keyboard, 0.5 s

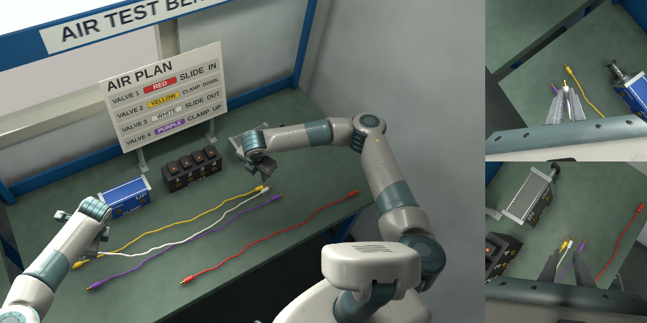R 127 1235 799, 15 97 21, 81 0 -59, 34. L -393 1219 493, -27 96 -1, -3 1 100, 14. Base. Camera 2235, 4 82 57, 100 -5 0

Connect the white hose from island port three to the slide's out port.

R> d19 f53 w10 e13 L> d1 x14
